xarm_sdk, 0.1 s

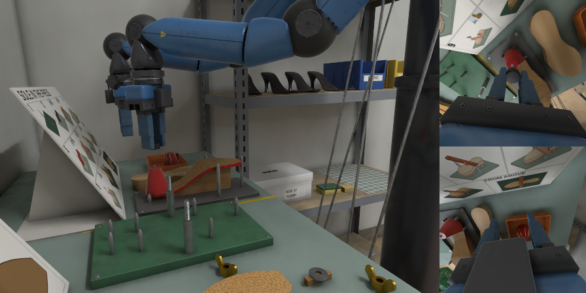R 629 -272 959, 0 0 -100, 14 -99 0, 56. L 558 -60 960, 0 0 -100, -68 -74 0, 26. Base. Camera 561 589 1083, -22 -95 -21, -97 23 -3
right.set_servo_cartesian([628.8, -272.1, 958.9, -179.8, 0.1, 7.9])
right.set_gripper_position(507)
left.set_servo_cartesian([558.4, -59.8, 959.8, -179.9, 0.2, -42.5])
left.set_gripper_position(234)
base.move(0.0, 0.0, 0.0)

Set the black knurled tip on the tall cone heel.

right.set_servo_cartesian([628.8, -271.8, 958.9, -179.7, 0.1, 7.9])
left.set_servo_cartesian([558.9, -59.5, 945.5, -179.9, 0.2, -42.5])
left.set_gripper_position(0)
